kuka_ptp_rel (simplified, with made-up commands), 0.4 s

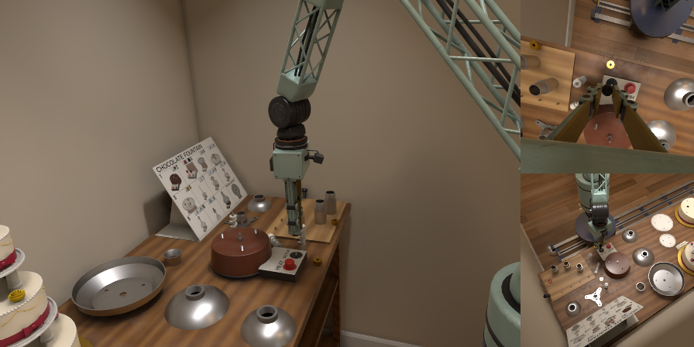R joints 26 35 121 -1 24 -30, 607 -290 132, 0 -1 -100, -9 100 -1, 26. Torso joints 103. Camera 286 708 665, 37 -87 -33, -93 -36 -7

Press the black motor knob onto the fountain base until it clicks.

PTP_REL {A1 -0.85, A2 2.36, A3 1.24, A4 0.03, A5 -3.58, A6 0.82}
GRIP(14.6)
